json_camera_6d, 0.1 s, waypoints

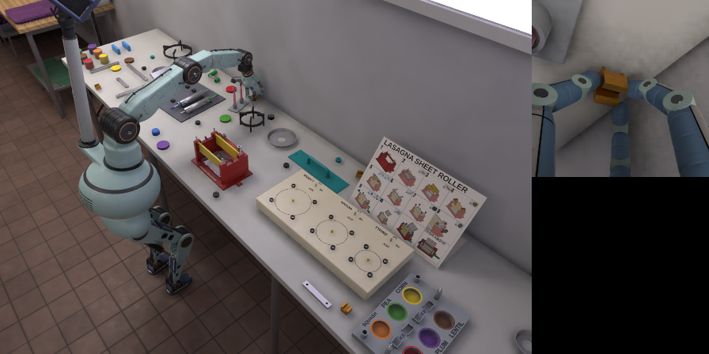R -57 -441 2233, 23 56 79, 53 -76 39, 28, tips 0 -31 149, 11 8 147, -18 11 149. Base. Camera 1250, 0 -72 -69
{"arm": {"position": [-0.057, -0.441, 2.233], "rotation": [-0.818, -0.333, 0.469, 0.529, -0.755, 0.387], "gripper": 0.028, "thumb": [0.000, -0.031, 0.149], "index": [0.011, 0.008, 0.147], "middle": [-0.018, 0.011, 0.149]}, "base": [0.000, 0.000, 0.000]}

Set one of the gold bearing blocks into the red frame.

{"arm": {"position": [-0.057, -0.446, 2.229], "rotation": [-0.818, -0.333, 0.469, 0.529, -0.755, 0.387], "gripper": 0.010, "thumb": [0.000, -0.027, 0.148], "index": [0.008, 0.001, 0.144], "middle": [-0.014, 0.009, 0.148]}, "base": [0.000, 0.000, 0.000]}
